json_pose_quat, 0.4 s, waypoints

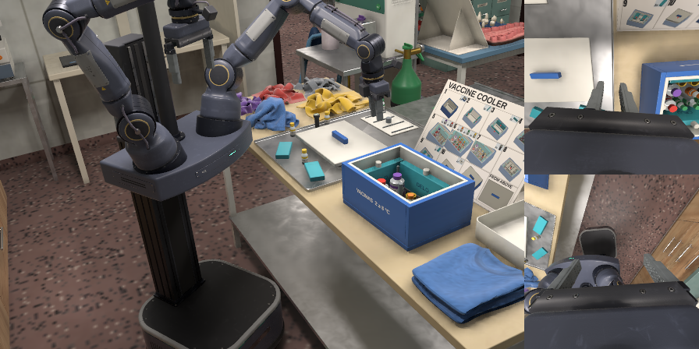R 331 -201 504, 0 0 -100, 0 -100 0, 110. L 542 368 201, 6 8 -99, 81 -59 0, 26. Base. Camera 1231 -1088 883, -56 68 -48, 80 59 -10
{"right": {"position": [0.331, -0.201, 0.504], "rotation": [0.000, 1.000, 0.000, -0.001], "gripper": 0.110}, "left": {"position": [0.542, 0.368, 0.201], "rotation": [0.022, -0.890, -0.453, -0.045], "gripper": 0.026}, "base": [0.000, 0.000, 0.000]}

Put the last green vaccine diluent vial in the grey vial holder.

{"right": {"position": [0.332, -0.201, 0.504]}, "left": {"position": [0.484, 0.504, 0.182], "rotation": [0.035, -0.912, -0.402, -0.078], "gripper": 0.029}}
